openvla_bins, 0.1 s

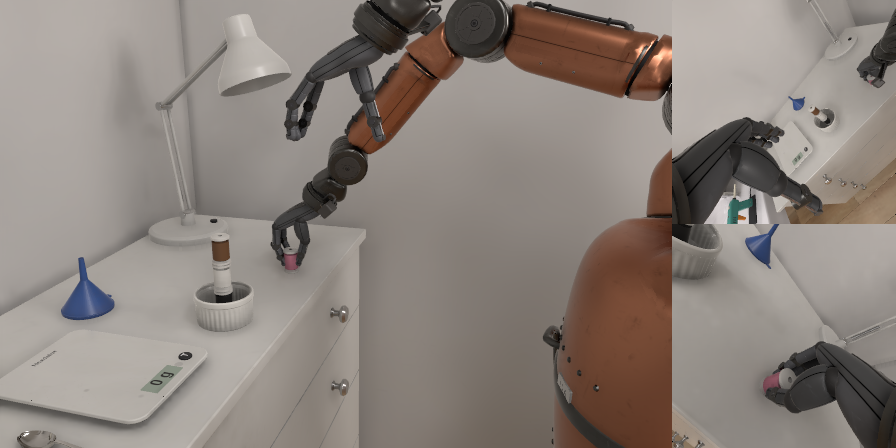R -82 65 1122, 2 95 31, -96 -8 28, 11, tips 12 27 104, 17 51 106, 3 51 105, -11 44 102. L 2 -110 732, 1 95 31, 96 8 -28, 81, tips 13 10 103, 18 -89 104, 3 -89 105, -11 -90 102. Camera 1230, -1 -95 -31

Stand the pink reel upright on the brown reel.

128 128 128 128 128 128 0 128 128 128 128 128 128 128 128 128 128 128 128 128 128 128 128 128 128 255 128 128 128 128 128 128 128 128 128 128 128 128
